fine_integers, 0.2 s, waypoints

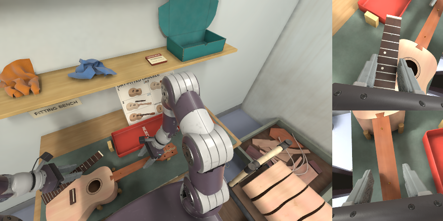R 324 -71 116, 0 63 -77, 100 1 0, 58. L 385 213 174, 24 -60 -76, -92 -38 0, 40. Base. Camera 13 -36 799, 60 -31 -74, -46 -89 0
32385,-7126,11583,-18127,-18346,-6532,5800,38471,21255,17364,21919,-14652,7970,3982,0,0,0

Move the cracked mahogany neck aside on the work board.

32364,-7227,9740,-18158,-18349,-6537,5800,38478,21250,17371,21911,-14651,7969,69,3,-2,-2
